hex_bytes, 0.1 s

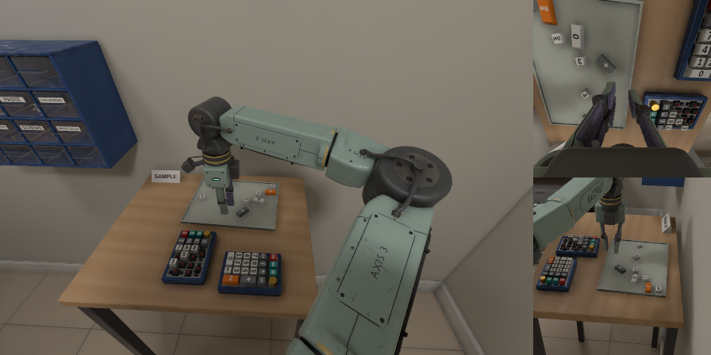R -113 438 435, -1 100 0, -1 0 -100, 21. Base. Camera 510, 0 62 78, 100 0 0

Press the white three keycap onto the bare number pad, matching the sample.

89A70D82D8068087DAD1E800800800
